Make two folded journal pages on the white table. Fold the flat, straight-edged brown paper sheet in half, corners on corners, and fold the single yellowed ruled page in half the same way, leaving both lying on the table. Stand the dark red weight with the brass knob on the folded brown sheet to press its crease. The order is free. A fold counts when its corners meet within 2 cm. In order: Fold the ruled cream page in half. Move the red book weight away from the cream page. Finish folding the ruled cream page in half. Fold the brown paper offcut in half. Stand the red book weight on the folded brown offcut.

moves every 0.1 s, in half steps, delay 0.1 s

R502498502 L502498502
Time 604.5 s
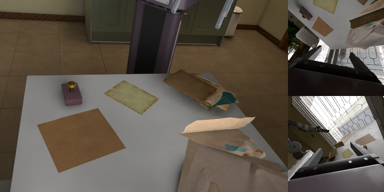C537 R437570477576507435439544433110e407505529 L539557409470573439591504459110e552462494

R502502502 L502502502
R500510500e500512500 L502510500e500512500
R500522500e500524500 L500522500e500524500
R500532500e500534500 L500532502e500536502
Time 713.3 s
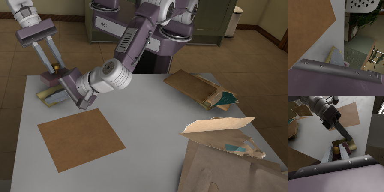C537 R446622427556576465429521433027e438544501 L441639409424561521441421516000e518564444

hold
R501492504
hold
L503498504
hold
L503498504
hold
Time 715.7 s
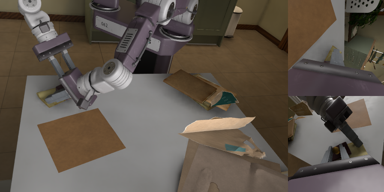C537 R459630423556575464429521433027e443545497 L441639410424561521441421516000e518564444

hold
hold
R501496504
R501484506
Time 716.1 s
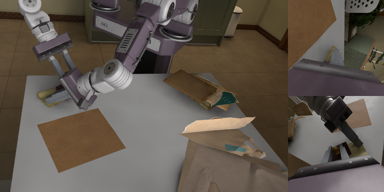C537 R459630423556575464429521433027e443546497 L441639409423561521441421516000e518564444

R503464506
R501448504 L503500504
R495442505 L504488501500502498500
R485444507 L510474498500504500500
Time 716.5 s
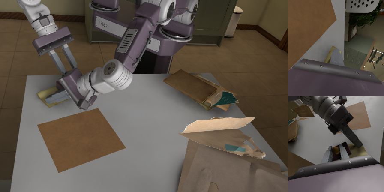C537 R459624424556576465429521433027e444542499 L442639409424561521441421516000e518564444

R465454510 L522464496500508502500
R447472511 L536462498501512504500
R437492509 L547474502501514504500
R438502505 L550486506501514504500
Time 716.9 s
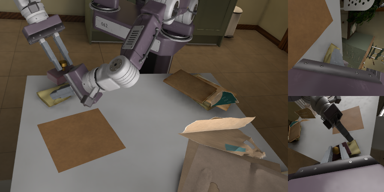C537 R450617425556575466429521433027e441541501 L447632408424560527444420520000e521563443

R462502503 L536494506
R488496502 L515498505500504502500
hold
R501492504
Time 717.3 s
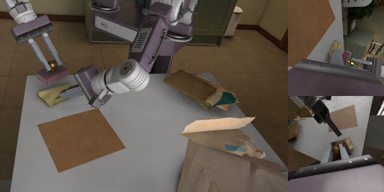C537 R444619425556575465429521433027e437545501 L453632409425558531446419522000e525562441

hold
hold
R500500502
R500510502
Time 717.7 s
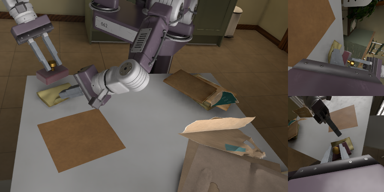C537 R444619425556575465429521433027e437545501 L453632409425558531446419522000e525563441

R500520502
R498528502
R498530500
R498528500
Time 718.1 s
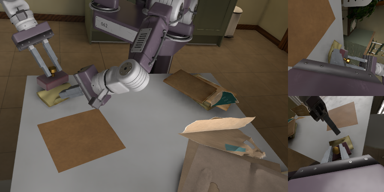C537 R443625425556575465429521433027e436547499 L453632409425558531446419522000e525563441

R500522502
R501514504
R501504504
hold
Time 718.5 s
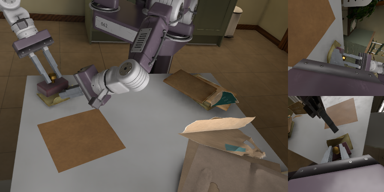C537 R443630424556575465429521433027e435551498 L453632409425558531446419522000e525563441

hold
R500502502500500500515 L508488497
R500500502500500500519 L517476493
R500498502 L526464487
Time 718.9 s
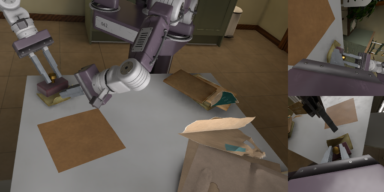C537 R443631425556575465429521433041e435551498 L454630408425558531446419522000e525563441

R500492500500500500504 L530460485500498498500
R498478498 L530468487500494488500
R495464497 L531484491498488478516
R499452494 L539486491497482468500
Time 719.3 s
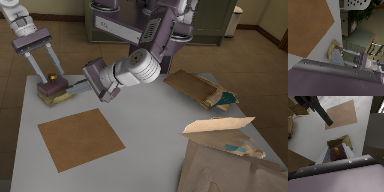C537 R443628424556575465429521433050e435551498 L460624405427563528441422521000e528558442

R506450489 L551480489495478458540
R526470483496498501500 L557474488496476454529
R547498476492496501483 L559474488496474452531
R571512465486494502500 L559474488496474452500
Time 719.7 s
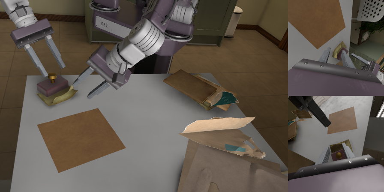C537 R446620421556575464430519431050e437549498 L471620403445582516418443511058e529545448

R590514456484492503466 L561474487496474452527
R599514452482490503500 L559480490496474452500
R599518452482490503486 L557486490496474452511
R596530455480490501500 L553494491496476452500
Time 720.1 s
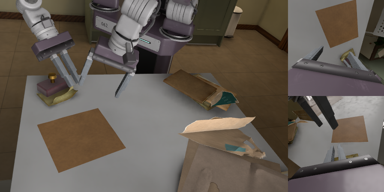C537 R465624411557572460434510425000e445549494 L483615400474596506403475494109e527539453

R586540459480490501500 L547502492494476454500
R564546469486494502500 L538514495496482466500
R537542481492498501500 L526520500499490480500
R517526493 L514514502498496490500
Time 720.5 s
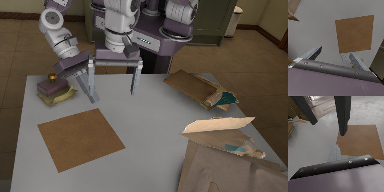C537 R481632403558568456439501421000e453554489 L492617398501600501402501480109e522541454

hold
hold
L500498502500500500500
L500500502
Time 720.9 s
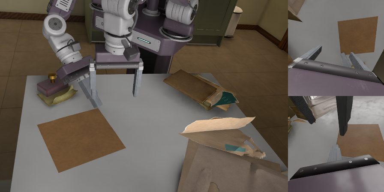C537 R482635403558567455439500421000e454557488 L494618398504600501402504478109e521542453

hold
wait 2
L498498502
hold
hold
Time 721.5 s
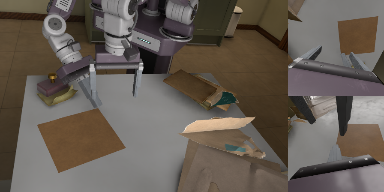C537 R482635403558567455439500421000e454557488 L493618398504600501402504478109e521542453

hold
R501512508498500500500
R500524512
R499524508
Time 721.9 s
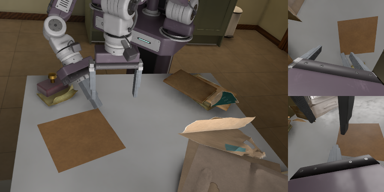C537 R482637403558567454439500421000e454557488 L493618398504600501402504478109e521542453

R501516506
R512508510500504498500
R525504518500508498500 L498500502
R541504527500512500500 L486504500
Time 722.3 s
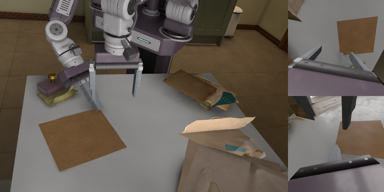C537 R484639405558566453437500422000e454557487 L493618398504600501402504478109e521542453

R551504534500516502500 L469510499
R555504535502518502500 L455518498
R555504537502518500500 L447524497
R555504537502518500500 L457526497
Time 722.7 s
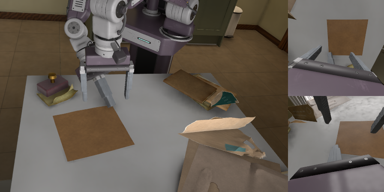C537 R494639411552566446428499430000e461548490 L486622397504600501402504478109e517548452

R555504537502518500500 L473524499
R555504537502518502500 L490514500
R553504535502518502500
R544504531502514502500 L500500502
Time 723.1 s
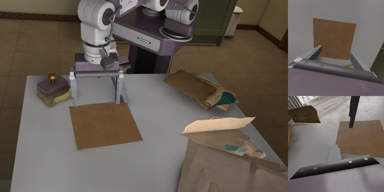C537 R505639418544566439419500441000e471541494 L481626397504600501402504478109e513556450

R532504523500510500500
R518504513
R507504507502502500500
hold
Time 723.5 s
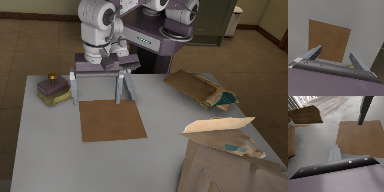C537 R510639421540566436416499446000e478539496 L481626397504600501402504478109e513556450

hold
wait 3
L502496502
hold
hold
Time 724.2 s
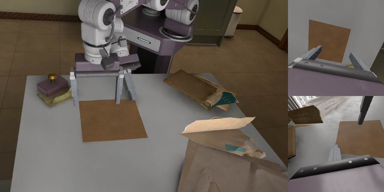C537 R510639421540566437415500447000e478539497 L481626397504600501402504478109e513556450

hold
L500520500500498502500
L500542498
L502550498500498500500
L502548498498498500500
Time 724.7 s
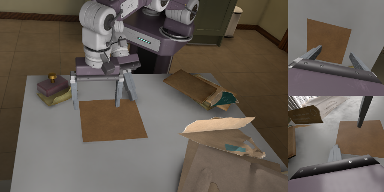C537 R510639421540566437415500447000e478539497 L481630397503600501403503478109e513557449

L500540498498498500500
L500532500
L500522502
L500512502
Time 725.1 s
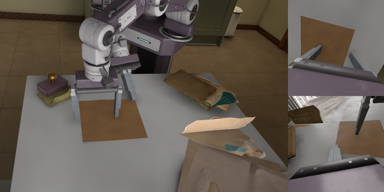C537 R510639421540566437415500447000e478539497 L481639396503600501403503476109e513560448

L498504500
hold
hold
L507502503
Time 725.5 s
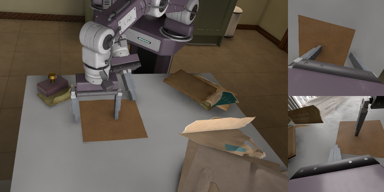C537 R510639421540566437415500447000e478539497 L481641396503600501403503477109e513560448

L515502505
L522502508502498498500
L524502508
L519502507
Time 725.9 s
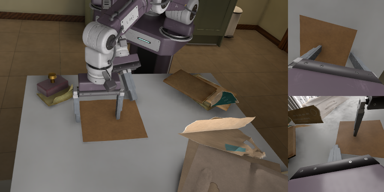C537 R510639421540566437416500446000e478539497 L483641397502600501403502476110e514557449

L517500505
L515484505500500498500
L515468504
L511454504500500500500
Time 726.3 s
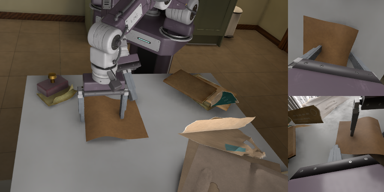C537 R510639421540566437416500446000e478539497 L486640397502600501403503476109e516554449

L511450504500500502500
L513450506
L515454505
L519460507500500502500
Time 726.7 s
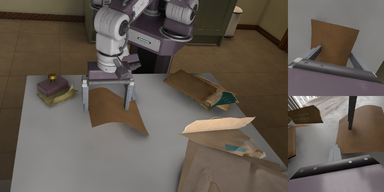C537 R510639421540566437416500446000e478539497 L489630398501600500403501476109e518547451

L523468506
L515480505
L505492503
hold
